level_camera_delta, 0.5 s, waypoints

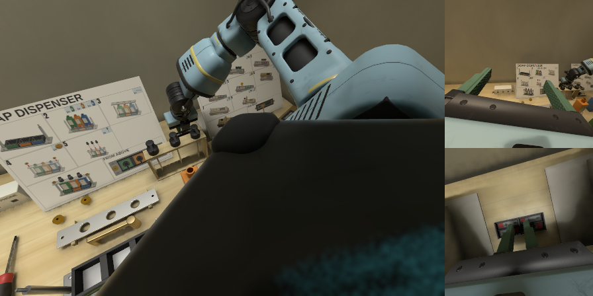R -166 507 520, -17 94 30, 87 0 49, 20. L -462 124 -130, -32 7 95, 94 14 31, 110. Base. Head -59 51. Camera 545, 0 77 64, 100 0 0

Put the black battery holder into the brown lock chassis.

R500514501500500499500 L500500500 B500500500
